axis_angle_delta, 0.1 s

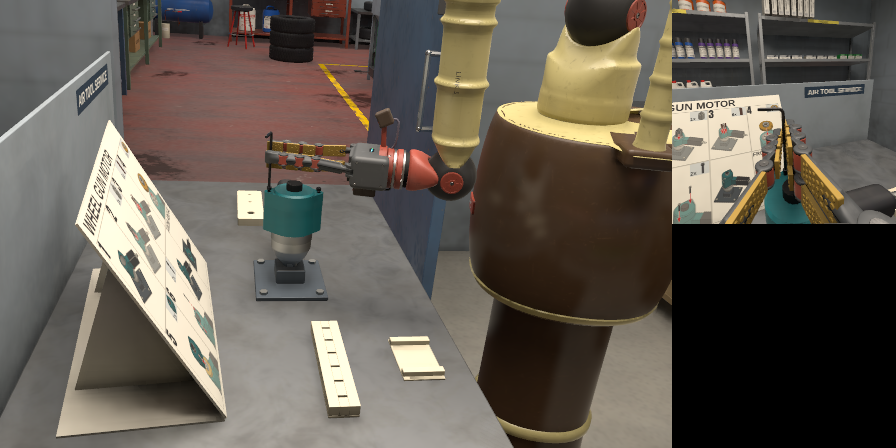R 550 237 229, 100 2 1, 2 -100 0, 3. Base. Camera 364 1201 527, 8 -92 -39, -99 -12 8

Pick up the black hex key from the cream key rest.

position: 0.0 0.0 -0.2; gripper: 0.0
base: 0.0 0.0 0.0
